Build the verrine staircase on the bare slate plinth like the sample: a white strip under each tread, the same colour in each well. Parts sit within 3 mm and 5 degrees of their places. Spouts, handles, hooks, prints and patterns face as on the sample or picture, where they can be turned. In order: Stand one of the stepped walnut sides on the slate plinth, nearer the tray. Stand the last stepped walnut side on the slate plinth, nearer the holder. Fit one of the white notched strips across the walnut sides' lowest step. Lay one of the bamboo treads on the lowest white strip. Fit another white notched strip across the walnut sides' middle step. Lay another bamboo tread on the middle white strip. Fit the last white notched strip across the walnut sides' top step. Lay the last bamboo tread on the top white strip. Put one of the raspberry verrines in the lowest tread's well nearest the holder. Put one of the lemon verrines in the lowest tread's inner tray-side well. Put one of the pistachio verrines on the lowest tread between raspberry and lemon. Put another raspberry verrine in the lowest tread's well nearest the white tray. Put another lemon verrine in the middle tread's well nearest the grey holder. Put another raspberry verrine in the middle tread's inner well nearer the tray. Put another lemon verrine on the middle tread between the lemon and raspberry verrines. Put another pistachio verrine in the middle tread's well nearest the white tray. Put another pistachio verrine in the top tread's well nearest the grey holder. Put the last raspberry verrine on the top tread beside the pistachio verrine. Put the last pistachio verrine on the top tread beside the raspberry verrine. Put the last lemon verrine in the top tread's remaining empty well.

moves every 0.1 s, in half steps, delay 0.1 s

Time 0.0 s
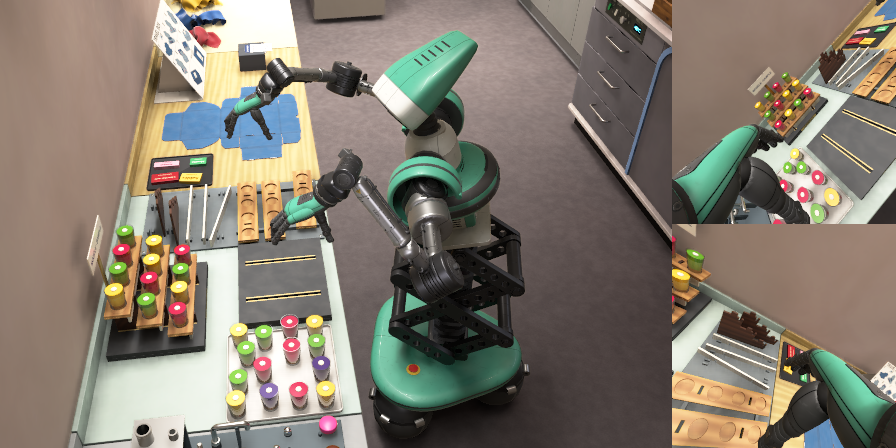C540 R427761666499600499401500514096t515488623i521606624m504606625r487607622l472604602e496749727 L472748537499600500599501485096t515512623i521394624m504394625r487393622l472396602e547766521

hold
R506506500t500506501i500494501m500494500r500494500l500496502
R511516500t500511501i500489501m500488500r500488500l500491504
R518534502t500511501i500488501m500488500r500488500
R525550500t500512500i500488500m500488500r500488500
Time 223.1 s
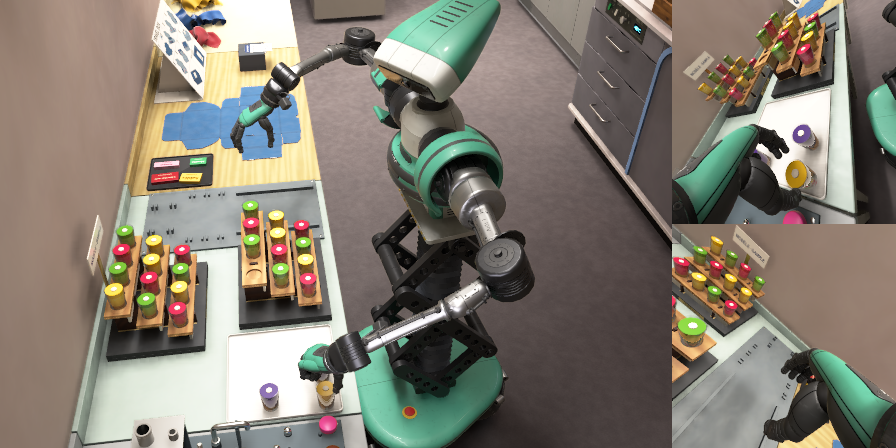C540 R433763654501600499403500478069t515504624i521589626m504589625r487589622l472589609e507723729 L483806481500600500571500429051t515487625i523420626m506420626r490460566l478461559e572725481

L500530500
L500530500t500497500i500503500m500503500
L500524500t500495500i500505500m500506500
L500516500t500495500i500505500
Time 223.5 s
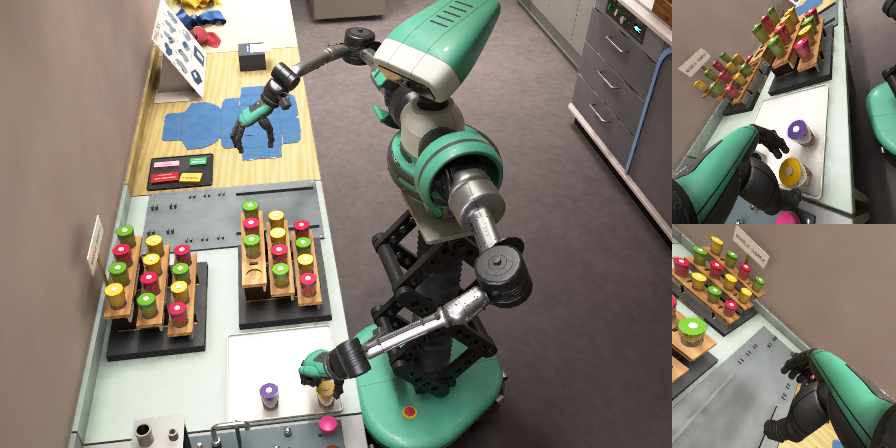C540 R433763654501600499403500478069t515504624i521589626m504589625r487589622l472589609e507723729 L483812481500600500571500430049t515485625i523421626m506422626r490460566l478461559e571730482

L500506500t500495500i500505500m500506500
Lt500496500i500506500m500506500
Lt500501500i500506500m500501500
L500500500i500506500m500500499
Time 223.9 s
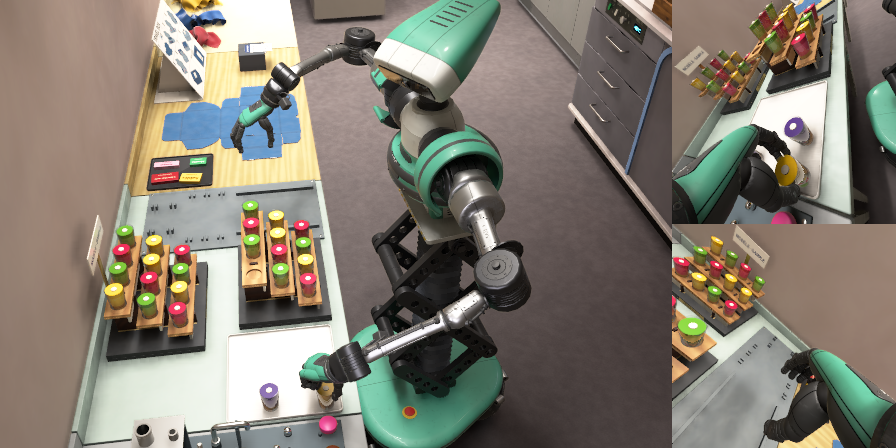C540 R433763654501600499403500478069t515504624i521589626m504589625r487589622l472589609e507723729 L483813481500600500571500430040t515482625i523427626m506427626r490460566l478461559e571731482

Lt500495499i500501499m500503499
Lt501488498i500502499m500506498r500500497l501500498
L500498500t501491499i500500499m500504499
L499482501i500502500r500500497l501500497
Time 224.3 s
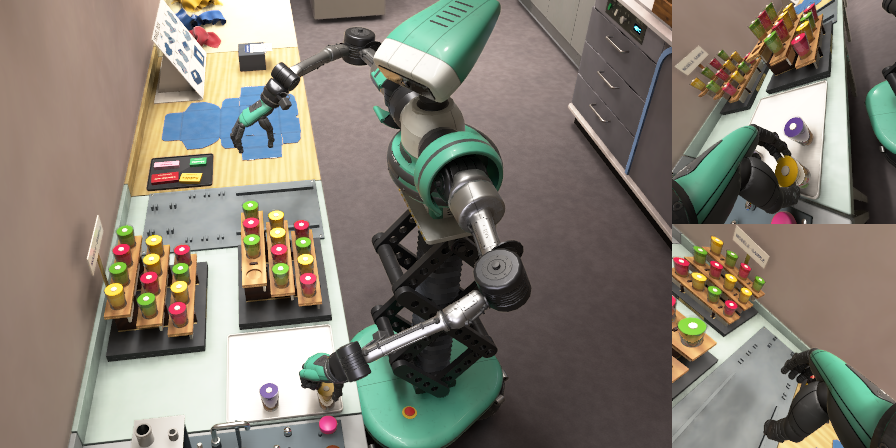C540 R433763654501600499403500478069t515504624i521589626m504589625r487589622l472589609e507723729 L483814481500600500571500430038t515482624i524429625m506428625r490460565l479461558e571731482

L499462504t500492499i500503499m500504499r500500497
L494442511500498500500t500491499i499504500m500505499r500500497l500500498
L487432521i499504499r500500497l500500498
L477426534500498500500t501489498i499505499m500506498r500500497l500500498
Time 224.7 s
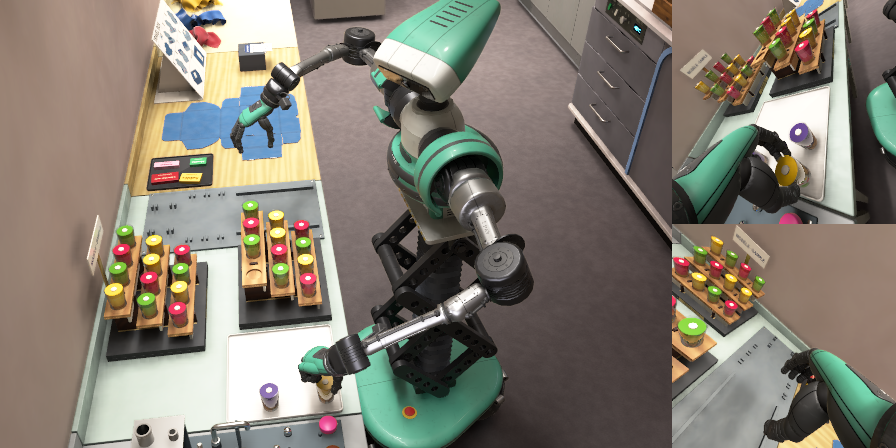C540 R433763654501600499403500478069t515504624i521589626m504589625r487589622l472589609e507723729 L482805483500600499571500430038t515481624i524428626m506428625r490460561l479460555e572722481

L468426548t501488498m500507498l500499498
L458432560500496500500r500499497l500499498
L454440570l500499498
L451448576503496500500l500499498e482596501
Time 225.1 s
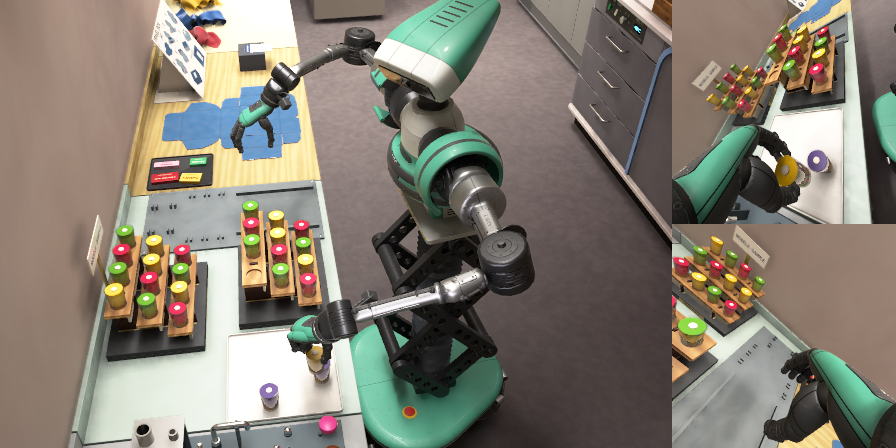C540 R433763654501600499403500478069t515504624i521589626m504589625r487589622l472589609e507723729 L475790494500600499573499431037t515481624i523429625m507428625r490460558l479459553e571724481

L445454579501494501500r499499499e465610507
L443458581e443596511
L440462584500496500500e429574513
L441468586500494500500r500498499
